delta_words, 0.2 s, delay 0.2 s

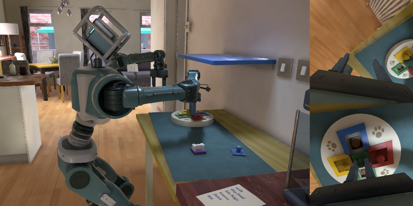R 213 398 1368, 1 100 1, 26 0 -96, 19. L 25 299 1561, 0 100 0, 74 0 -67, 70. Base. Camera 459, 0 24 97, 100 0 0

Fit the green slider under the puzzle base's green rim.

R left 10 down 2 near 4 ccw 1 close 9 L right 0 B500500500
